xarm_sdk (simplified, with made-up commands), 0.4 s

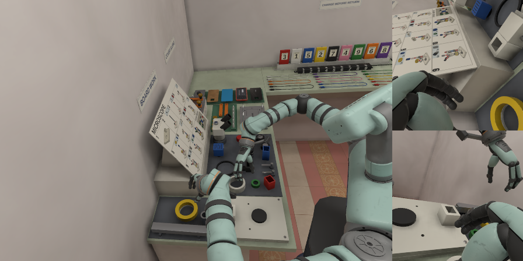R 482 -57 893, -32 35 -88, 36 90 23, 67, tips 12 0 105, 18 79 106, 3 79 105. L 610 146 960, 38 20 -90, -62 78 -8, 45, tips 12 -10 104, 18 -68 106, 3 -67 105. Base. Camera 275 596 1681, 42 -66 -62, -88 -45 -12
right.set_servo_cartesian([482.2, -57.2, 893.2, 165.4, -24.8, 164.4])
right.set_gripper_position(706)
right.move_thumb(12.2, -0.2, 104.6)
right.move_index(18.0, 79.4, 105.7)
right.move_middle(3.0, 79.2, 105.2)
left.set_servo_cartesian([610.0, 145.7, 960.5, -174.7, 24.9, -139.2])
left.set_gripper_position(472)
left.move_thumb(12.4, -10.4, 104.5)
left.move_index(17.9, -68.1, 105.5)
left.move_middle(2.9, -67.5, 105.3)
base.move(0.0, 0.0, 0.0)

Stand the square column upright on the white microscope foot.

right.set_servo_cartesian([482.2, -56.8, 893.8, 165.4, -24.7, 164.4])
right.set_gripper_position(705)
right.move_thumb(12.3, -0.8, 104.5)
right.move_middle(3.1, 79.1, 105.2)
left.set_servo_cartesian([631.2, 212.7, 934.3, -175.8, 38.0, -150.2])
left.set_gripper_position(473)
left.move_thumb(12.5, -9.8, 104.5)
left.move_index(17.9, -68.3, 105.5)
left.move_middle(3.0, -67.6, 105.3)
